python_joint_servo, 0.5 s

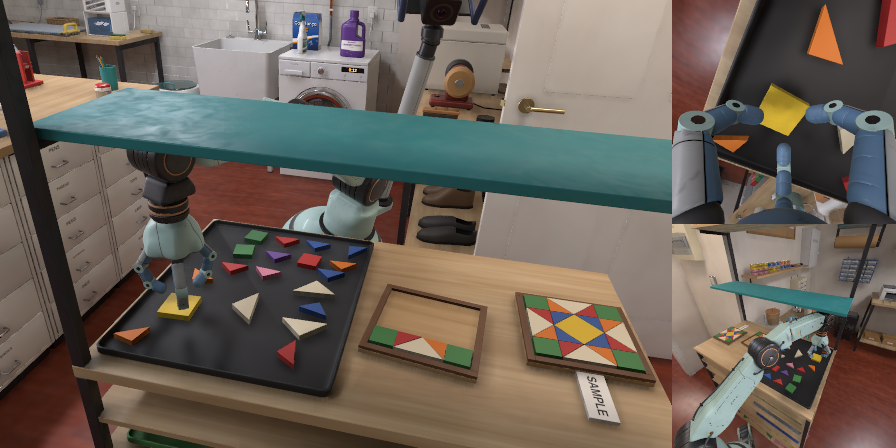R joints 83 47 40 14 92 -117, 123 -635 38, 0 1 -100, 82 57 1, 52, tips 0 -33 134, 30 17 136, -30 17 136. Torso joints 50. Base. Camera 776 -973 547, -59 66 -47, 73 69 4
arm.servo_j([1.451, 0.814, 0.703, 0.243, 1.600, -2.043])
arm.gripper.move(0.052)
arm.move_thumb(0.000, -0.033, 0.134)
arm.move_index(0.030, 0.017, 0.136)
arm.move_middle(-0.030, 0.017, 0.136)
torso.move(0.050)
base.move(0.000, 0.000, 0.000)

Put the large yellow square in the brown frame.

arm.servo_j([1.450, 0.817, 0.708, 0.243, 1.592, -2.043])
arm.gripper.move(0.073)
arm.move_thumb(0.000, -0.044, 0.146)
arm.move_index(0.039, 0.022, 0.146)
arm.move_middle(-0.039, 0.022, 0.146)
